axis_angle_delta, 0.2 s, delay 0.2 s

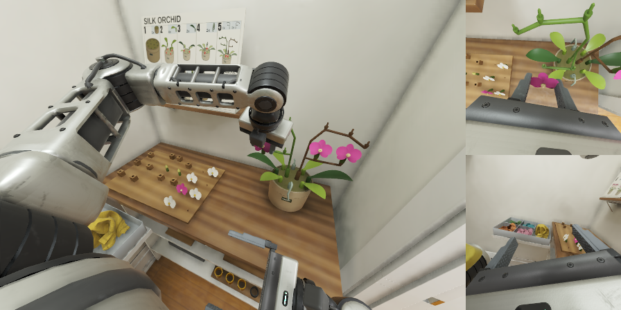R 201 125 179, -24 97 2, 89 21 42, 110. L 478 186 288, 51 17 -84, 6 -98 -17, 46. Base. Head 33 35. Camera 113 49 521, 68 45 -57, 55 -83 0

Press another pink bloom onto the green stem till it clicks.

left position: 3.4 -4.8 2.5; rotation: -0.38 0.74 -0.55 0.9; gripper: 3.6
base: 0.0 0.0 0.0
